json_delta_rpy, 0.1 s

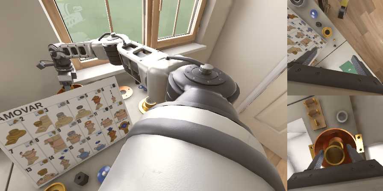R 623 -306 151, 16 19 -97, 79 -62 1, 71. L 390 103 320, 0 0 -100, 0 100 0, 110. Base. Head -66 43. Camera 74 -75 527, 30 -66 -69, -91 -41 0

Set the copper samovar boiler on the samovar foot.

{"right": {"grip": 0.29}}
